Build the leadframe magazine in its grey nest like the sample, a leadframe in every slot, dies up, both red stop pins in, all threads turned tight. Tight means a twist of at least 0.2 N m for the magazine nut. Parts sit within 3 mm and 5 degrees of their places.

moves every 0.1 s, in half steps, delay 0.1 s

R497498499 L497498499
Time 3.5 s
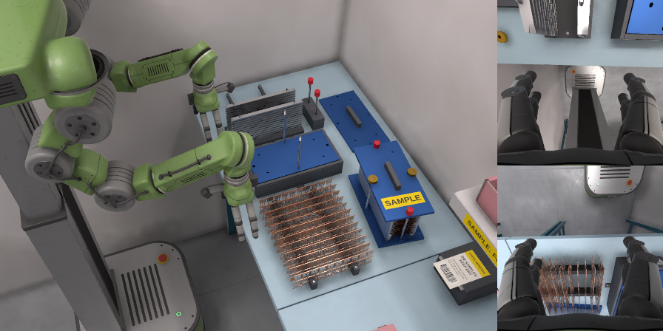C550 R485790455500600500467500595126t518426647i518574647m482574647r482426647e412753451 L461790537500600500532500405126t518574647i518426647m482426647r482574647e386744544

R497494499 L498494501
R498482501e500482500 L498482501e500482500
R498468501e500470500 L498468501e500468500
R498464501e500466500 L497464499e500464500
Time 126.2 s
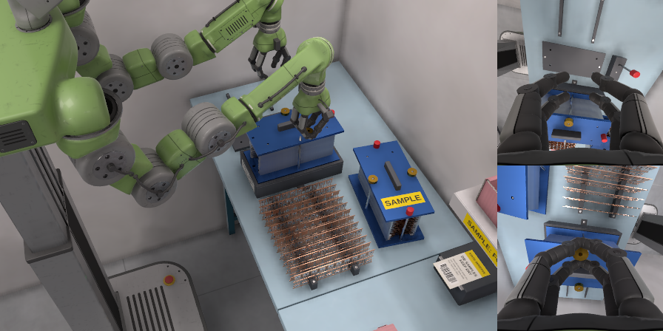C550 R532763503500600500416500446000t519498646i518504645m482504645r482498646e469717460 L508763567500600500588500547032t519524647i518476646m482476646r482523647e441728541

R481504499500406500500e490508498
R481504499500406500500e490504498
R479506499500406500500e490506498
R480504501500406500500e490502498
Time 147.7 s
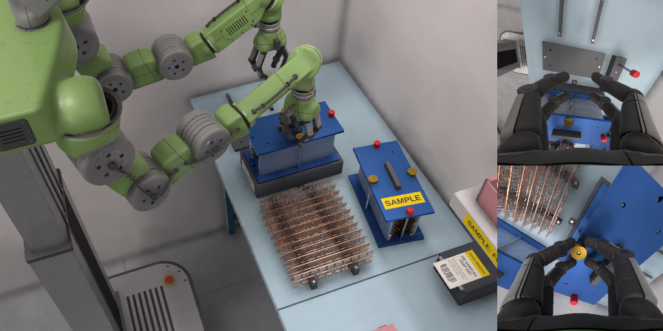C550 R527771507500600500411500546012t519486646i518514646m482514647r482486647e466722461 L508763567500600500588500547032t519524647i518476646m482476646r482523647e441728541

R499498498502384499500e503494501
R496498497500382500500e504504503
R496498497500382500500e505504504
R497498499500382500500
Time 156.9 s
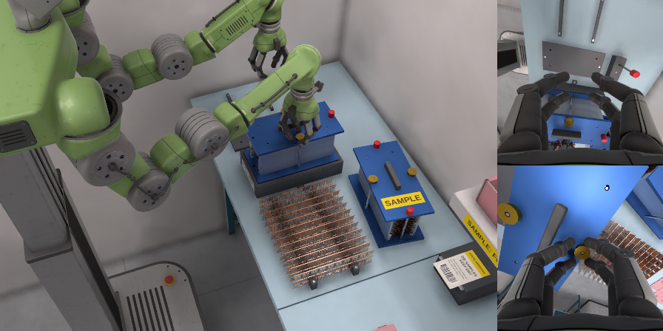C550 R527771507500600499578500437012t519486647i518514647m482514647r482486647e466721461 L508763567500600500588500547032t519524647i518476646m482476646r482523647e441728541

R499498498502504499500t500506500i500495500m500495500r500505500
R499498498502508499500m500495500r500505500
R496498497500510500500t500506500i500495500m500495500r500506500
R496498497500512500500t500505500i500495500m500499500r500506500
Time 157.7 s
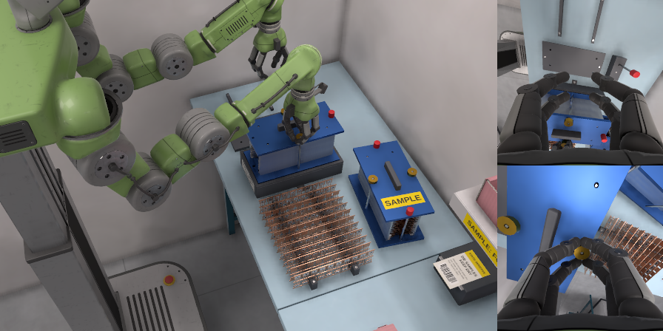C550 R527771507500600500565500424000t519494647i518507647m482510647r482495646e466722461 L508763567500600500588500547032t519524647i518476646m482476646r482523647e441728541

R498498496500614500500t500506498i500492497m500490497r500506498
R496498497500620500500t500511495i500485493m500484493r500513494
R495498496500620500500t500515493i500480490m500480490r500518490
R494498497500620500500m500480490
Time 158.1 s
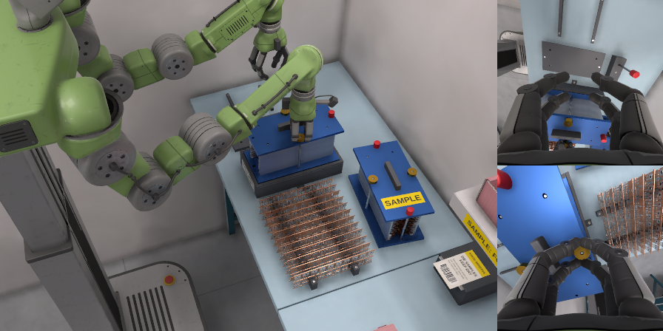C550 R527772507500600500490500401000t519495646i518506646m482506646r482495646e467726462 L509763567500600500588500547032t519524647i518476646m482476646r482523647e441728541

R495498498500620500500i500481490r500518491
R493498499500620500500
R493496499500620500500e507506505
R493496499501620502500e505498504
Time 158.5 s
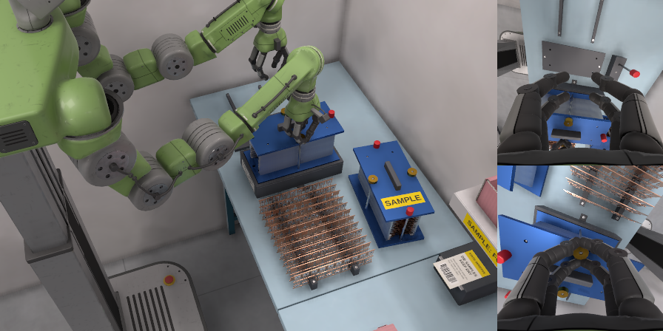C550 R528771507500600500412500452000t519495646i518505646m482505646r482495646e468731462 L509763567500600500588500547032t519524647i518476646m482476646r482523647e441728541

R494498501501618502500e505496504
R494498501498618501500e505498504
R494498501498620501500e505498504
R494498501500620500500e504498503
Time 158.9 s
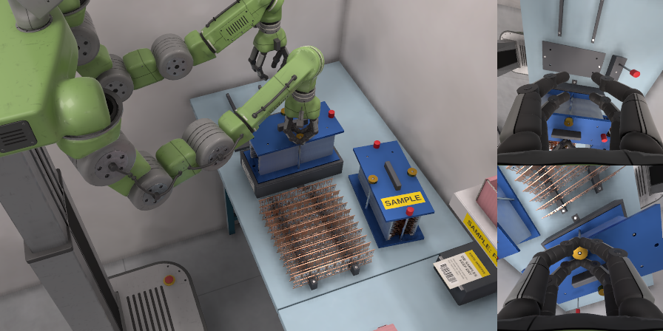C550 R527771507499600500403499524000t519495646i518505646m482506646r482495646e468731462 L508763567500600500588500547032t519524647i518476646m482476646r482523647e441728541

R497498499500620500500e503500501
R497498499500620500500e503500501
R496498497500620500500e504500503
R496498497500620500500e504500503
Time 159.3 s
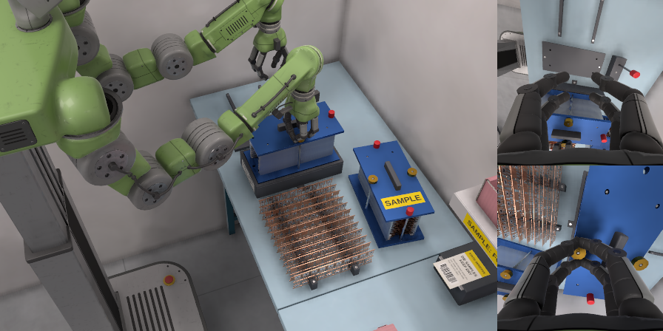C550 R527771507500600500455500589000t519496646i518503645m482506646r482495646e468731462 L509763567500600500588500547032t519524647i518476646m482476646r482523647e441728541

R494498497500620500500e504502503
R494498497500620500500e503502501
R493498499500620500500i500484492e503500501
R493498499500620500500e504498503
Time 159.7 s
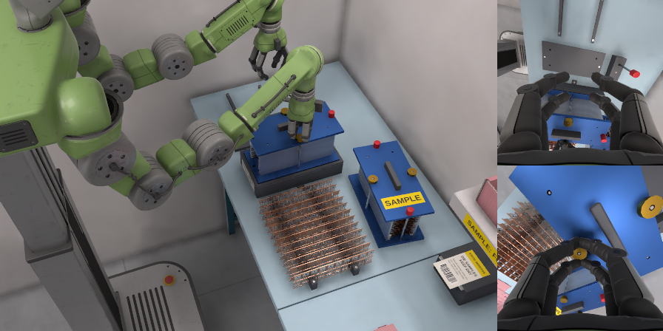C550 R527771507500600500537500593000t519495647i518504645m482506646r482495646e467731462 L509763567500600500588500547032t519524647i518476646m482476646r482523647e441728541

R493498499500620500500e504498503
R494498501500620500500i500483491
R494498501500620500500e506510503
R494498501500610500500
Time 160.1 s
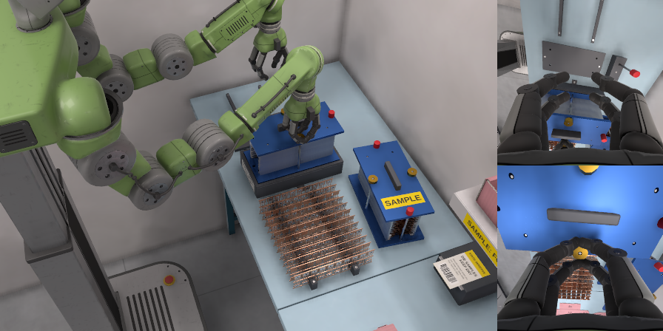C550 R527771507500600500595500532000t519494647i518504645m482505646r482498645e468732463 L509763567500600500588500547032t519524647i518476646m482476646r482523647e441728541

R494498501500572500500
hold
hold
R496498500502500499500
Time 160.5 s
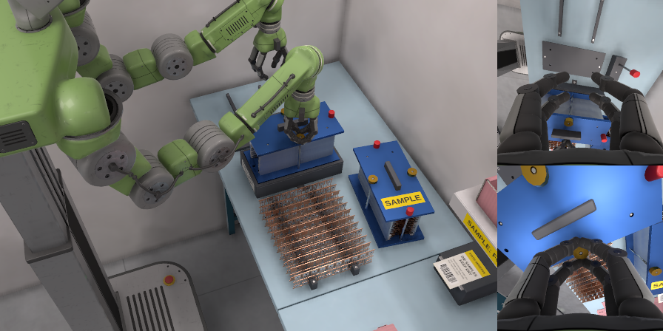C550 R527771507500600499600500490000t519495647i518505645m482507647r482499644e468733463 L508763567500600500588500547032t519524647i518476646m482476646r482523647e441728541

hold
hold
R496498502500496500500
R496498502500494500500t499506495i500491495m500489493r500505496
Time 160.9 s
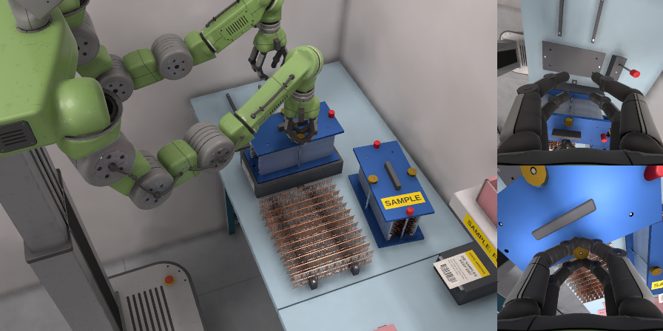C550 R527771507500600500599500490000t519495647i518505645m482507647r482499644e468734463 L508763567500600500588500547032t519524647i518476646m482476646r482523647e441728541

R496494502500488500500t499491499i500508500m500506499r500488501
R498490501501476502500t499481500i500520501m500518500r500476502
R502486504501446502500t500482501i500521502m500519501r500476503
R505484502500418500500m500517501
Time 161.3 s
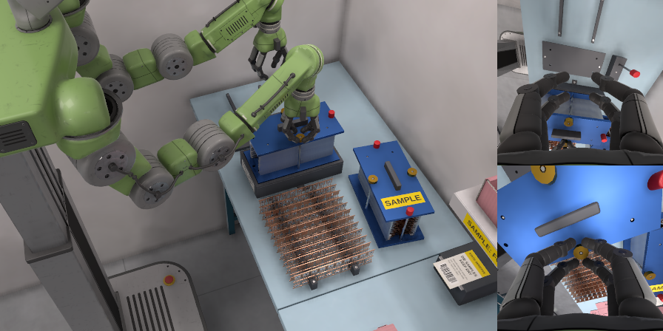C550 R527770507500600500600500503016t518482646i518514646m482515646r482486645e468733463 L508763567500600500588500547032t519524647i518476646m482476646r482523647e441728541

R507486501502402499500t500495500m500508501
R510486502502400499500m500502500
R513486502502400499500
R515488503500400500500
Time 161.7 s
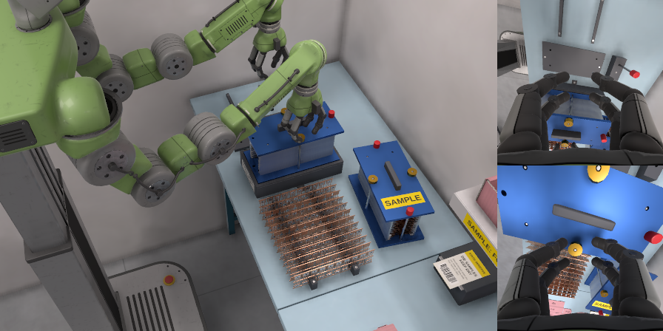C550 R529768508500600500576500566036t518474647i518525647m482527647r482474646e469728463 L508763567500600500588500547032t519524647i518476646m482476646r482523647e441728541

R510492502500398500500
R502494499502398499500
R496498497502400499500
R496498497500406500500
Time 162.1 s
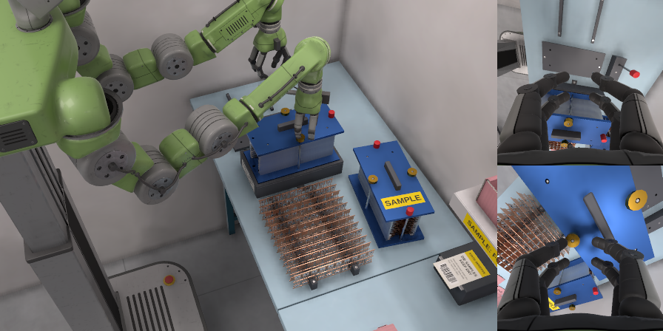C550 R531766509500600501513499599036t518474647i518526647m482526647r482474646e471722464 L509763567500600500588500547032t519524647i518476646m482476646r482523647e441728541

R496498497500440500500
R498498496500476500500
hold
hold
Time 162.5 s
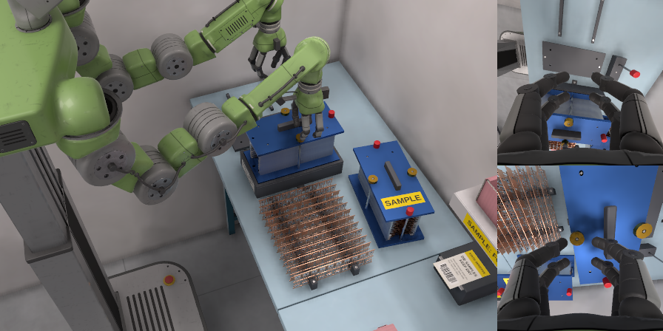C550 R531767509499600500476499597036t518474647i518526647m482526647r482474646e470720464 L508763567500600500588500547032t519524647i518476646m482476646r482523647e441728541

R498502496499506498500e499490498 Le504502503
R499506494499512498500
R500512491499514498500
R500516491500514500500
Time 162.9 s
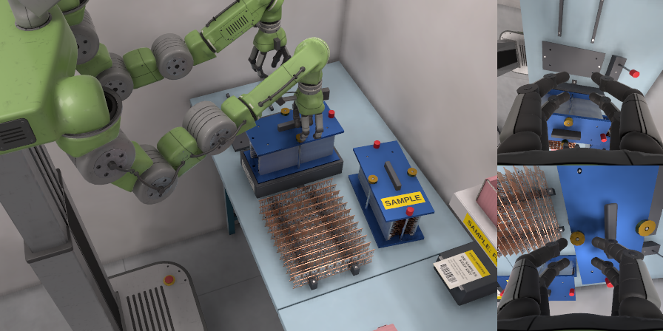C550 R532768508500600500483500599036t518474647i518526647m482526647r482474646e470720463 L508763567500600500588500547032t519524647i518476646m482476646r482523647e441728541

R499518494
R498520496502504499500
R499514498
hold
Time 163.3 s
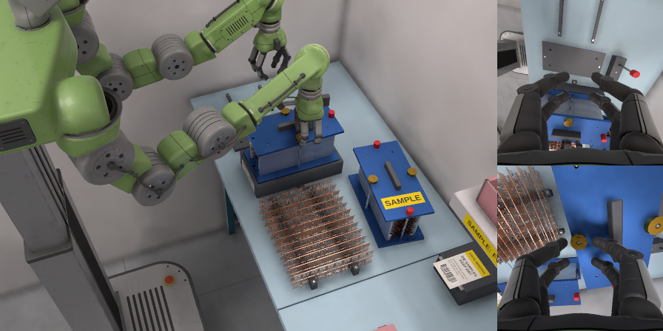C550 R532772508500600500487500599036t518474647i518526647m482526647r482474646e470722463 L508763567500600500588500547032t519524647i518476646m482476646r482523647e441728541

hold
Ri500501500
hold
R496498497
R496498497498500501500
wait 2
